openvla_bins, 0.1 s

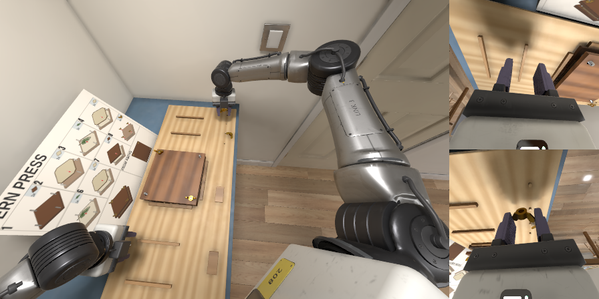R -3 -176 689, 0 57 82, 100 -3 2, 36. L -278 264 415, 0 48 88, 8 -88 48, 40. Base. Camera 604, 0 -48 -88

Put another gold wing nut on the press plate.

119 139 119 115 129 127 77 128 128 128 128 128 128 109 128 128 128
